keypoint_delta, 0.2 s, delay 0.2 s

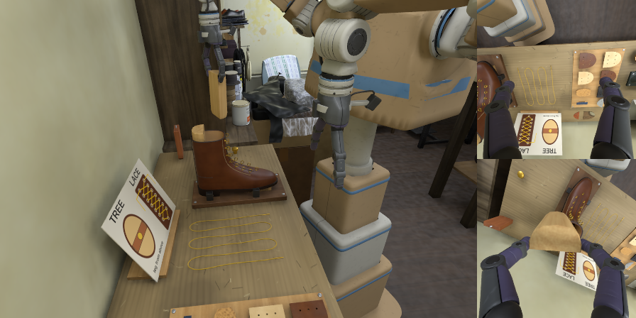R -87 217 894, 1 100 1, 51 0 -86, 68, tips 0 -44 146, 0 40 146. L 167 307 491, 0 100 0, 8 0 -100, 126, tips 0 75 146, 0 -74 147. Base. Camera 642, -2 51 86, 100 5 0

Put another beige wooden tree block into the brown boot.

R483498430534500495463500502t500529494i500458487 L500500498501501501501500501 B500500500
